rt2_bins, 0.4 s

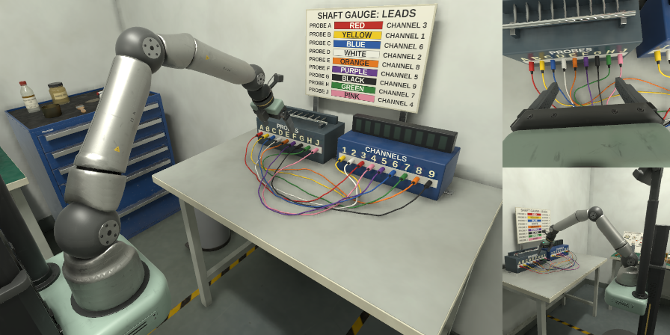R 725 88 152, 50 0 -86, 1 -100 0, 110. Base. Camera -68 -597 557, 60 64 -47, 70 -71 -7

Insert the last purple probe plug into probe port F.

0 100 128 149 128 128 128 0 128 128 128
